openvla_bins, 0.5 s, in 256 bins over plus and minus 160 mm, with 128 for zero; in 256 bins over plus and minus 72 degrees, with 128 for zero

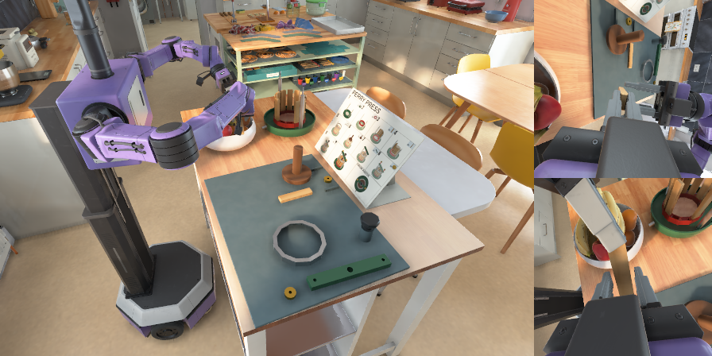R -105 -229 1140, -11 10 99, 99 -12 12, 38. L -117 -289 1161, 49 87 -4, 11 -10 -99, 11. Base. Camera 1674, -1 -77 -64

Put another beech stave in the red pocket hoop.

159 144 96 116 141 148 111 161 96 159 147 143 136 0 128 128 128
